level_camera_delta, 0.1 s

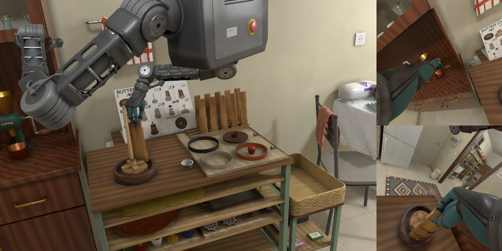R -264 522 1345, -6 99 -8, -46 -10 -88, 3, tips 15 37 124, 23 55 125, 6 54 125, -10 43 56. L -554 292 1160, 1 100 0, 62 0 -79, 28, tips 55 -104 74, 26 -143 97, 4 -150 106, -17 -142 101. Base. Camera 749, -3 38 92, 100 8 0

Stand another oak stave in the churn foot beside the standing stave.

R499506500501499500497t501518494i498491497m499492496r500500500 Lt500500500i500500500m500497496r500497496 B500500500
